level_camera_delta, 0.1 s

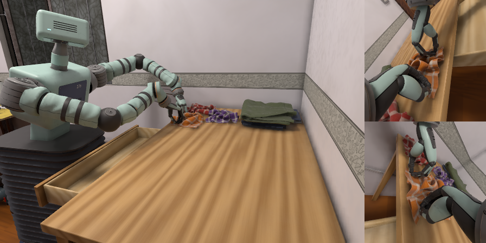R -48 368 1107, 1 100 0, 92 -1 40, 0, tips 14 39 99, 18 48 103, 4 50 102. L -18 368 1217, 0 100 0, -50 1 87, 0, tips 14 -38 100, 17 -47 103, 4 -51 103. Base. Camera 1160, -1 31 95, 100 4 0

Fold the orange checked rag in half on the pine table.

R500502500500500500500t501503500i500496499m500499500 L500500500500500500517t499514505i501492502m500497503 B500500500
